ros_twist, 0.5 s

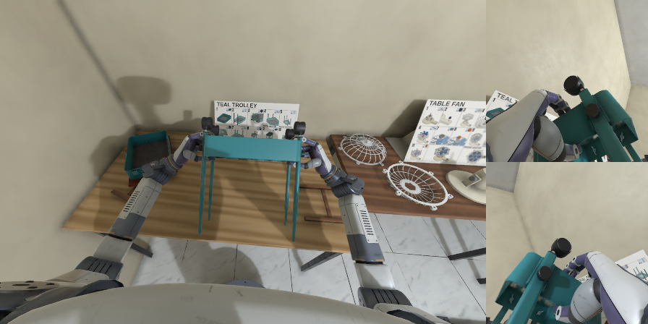R 525 -126 285, 1 100 1, 79 -1 62, 53, tips 13 12 124, 23 79 126, 6 80 126, -10 43 56, -22 42 51. L 526 147 285, 0 -100 0, -79 0 -62, 53, tips 14 -10 124, 24 -78 125, 6 -79 125, -10 -43 56, -22 -41 51. Base. Head 5 49. Camera 129 6 680, 65 5 -76, 8 -100 0

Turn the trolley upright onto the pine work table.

right_twist: {linear: {x: 0.001, y: 0.032, z: -0.034}, angular: {x: 0.00, y: 0.69, z: 0.00}}
right_gripper: {position: 0.038}
right_thumb: {thumb_x: 0.003, thumb_y: 0.000, thumb_z: 0.000}
right_index: {index_x: 0.000, index_y: 0.000, index_z: 0.000}
right_middle: {middle_x: 0.000, middle_y: 0.000, middle_z: 0.000}
right_ring: {ring_x: 0.000, ring_y: 0.000, ring_z: 0.000}
right_little: {little_x: 0.000, little_y: 0.000, little_z: 0.000}
left_twist: {linear: {x: 0.002, y: 0.032, z: -0.034}, angular: {x: 0.00, y: 0.69, z: -0.01}}
left_gripper: {position: 0.038}
left_thumb: {thumb_x: 0.000, thumb_y: 0.000, thumb_z: 0.000}
left_index: {index_x: 0.000, index_y: 0.000, index_z: 0.000}
left_middle: {middle_x: 0.000, middle_y: 0.000, middle_z: 0.000}
left_ring: {ring_x: 0.000, ring_y: 0.000, ring_z: 0.000}
left_little: {little_x: 0.000, little_y: 0.000, little_z: 0.000}
cmd_vel: {linear: {x: 0.000, y: 0.000}, angular: {z: 0.000}}
head: {pan: 0.00, tilt: 0.00}
